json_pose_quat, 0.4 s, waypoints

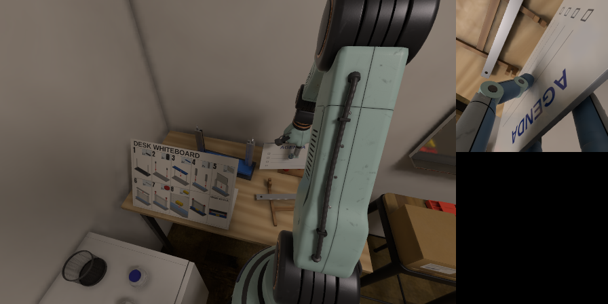R 249 -359 214, 0 0 -100, 76 -65 0, 8, tips 0 -5 147, 12 9 149, -12 9 149. Base. Camera 28 158 805, 50 -44 -75, -66 -75 0
{"arm": {"position": [0.249, -0.359, 0.214], "rotation": [0.000, 0.908, 0.419, 0.000], "gripper": 0.008, "thumb": [0.000, -0.005, 0.147], "index": [0.012, 0.009, 0.149], "middle": [-0.012, 0.009, 0.149]}, "base": [0.000, 0.000, 0.000]}

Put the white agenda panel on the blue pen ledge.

{"arm": {"position": [0.346, -0.314, 0.313], "rotation": [0.005, 0.932, 0.363, 0.011], "gripper": 0.006, "thumb": [0.000, 0.013, 0.135], "index": [0.002, -0.010, 0.139], "middle": [-0.002, -0.010, 0.139]}}
